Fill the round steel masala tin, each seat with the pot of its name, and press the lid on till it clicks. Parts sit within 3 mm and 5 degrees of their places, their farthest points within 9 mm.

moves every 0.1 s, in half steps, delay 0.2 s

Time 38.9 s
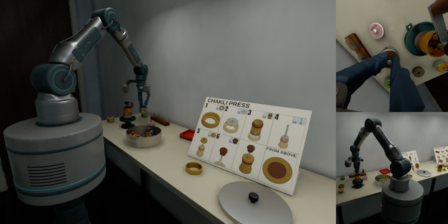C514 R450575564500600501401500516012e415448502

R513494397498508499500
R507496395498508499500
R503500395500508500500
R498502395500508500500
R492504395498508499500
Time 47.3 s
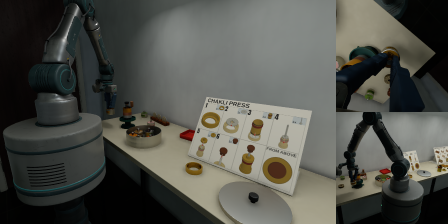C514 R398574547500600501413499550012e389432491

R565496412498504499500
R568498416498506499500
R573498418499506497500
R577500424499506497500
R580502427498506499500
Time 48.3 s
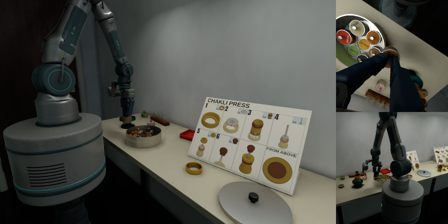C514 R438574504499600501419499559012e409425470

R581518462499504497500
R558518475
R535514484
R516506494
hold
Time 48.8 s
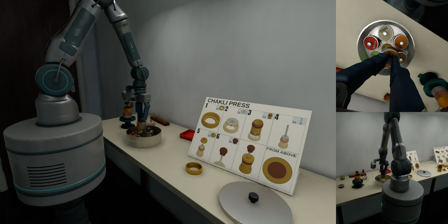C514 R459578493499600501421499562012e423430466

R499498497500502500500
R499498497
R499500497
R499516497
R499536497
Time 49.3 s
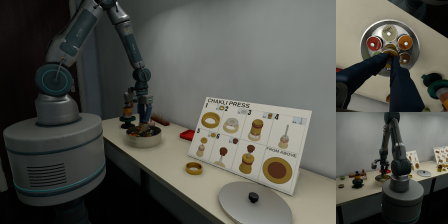C514 R461580492500600500422500563012e425431466

R500550500
R498556499
R497548497
R499534497
R499518497
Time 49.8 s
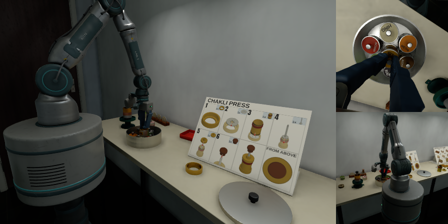C514 R462590492500600500422500563012e433437472

R499510497500500500510
R499502497500500500508
hold
R498498499
hold
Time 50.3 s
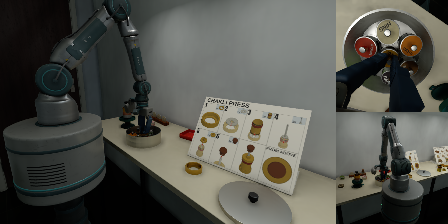C514 R462596492500600500422500563015e437441474

hold
hold
R496482498
R495460502
R492434514
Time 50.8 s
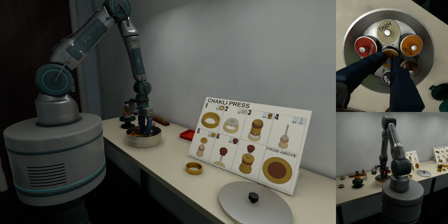C514 R461596492500600500422500563020e437442475

R488420530500500500510
R487428557500502500500
R487448583
R488474601500502500500
R488492606500504500500
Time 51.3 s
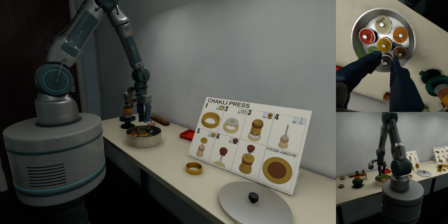C514 R459579502500600500423500563031e424432471

R486498607502504501500
R486498607502504501500
R486498607
R486502607502502501500
R486504607503504499500
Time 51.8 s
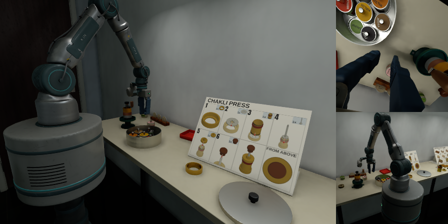C514 R455577531500600499425501566030e420436484

R486506607503504499500
R484506606502504501500
R485506604502504501500
R486506605
R486506607503502499500
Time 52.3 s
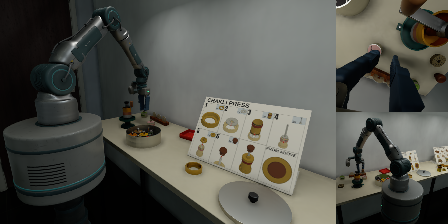C514 R451579561500600499427501568030e418447500

R486508607503504499500
R486508607
R486506607502504501500
R486508605
R488516597503504499500
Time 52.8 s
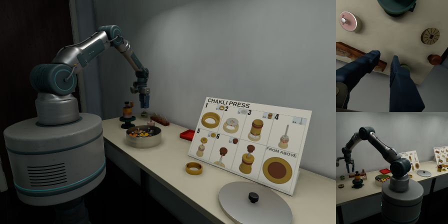C514 R448582591500600499429501571030e416464515

R489520584
R492520560
R495514533
R499506513
hold
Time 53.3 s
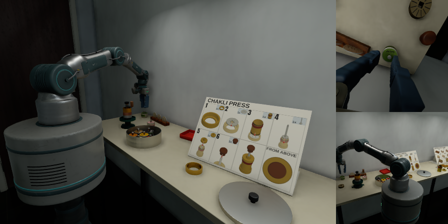C514 R445587613500600499431501572030e414490528

R499498497
hold
R499500497
R500516496
R500532494
R501540492
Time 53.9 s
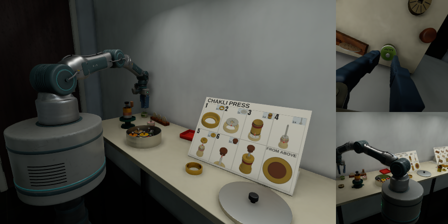C514 R445588615500600500431500572030e414494529

R501534492
R501524492
R502508494
R502500496
hold
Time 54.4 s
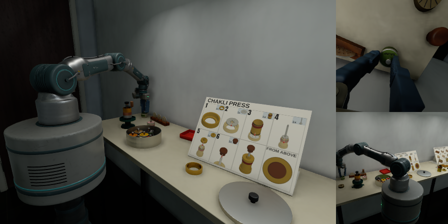C514 R446597613500600500431500572030e415498529

R497498497500502500478
hold
hold
hold
hold
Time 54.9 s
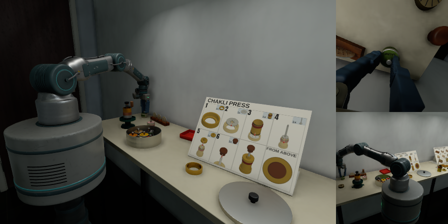C514 R446597613500600500431500573019e415499529

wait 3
R498482495
R499460491
R503428482
R507410464500502500500
R512408444500504500500
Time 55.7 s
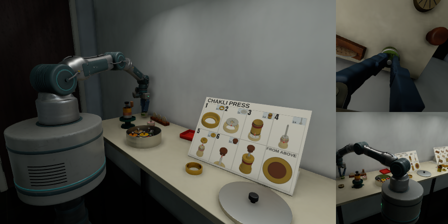C514 R446594613500600500431500573012e415495529

R516426424500506500500
R522452407499508502500
R524474395497510501500
R526488392498510499500
R526490392498508499500
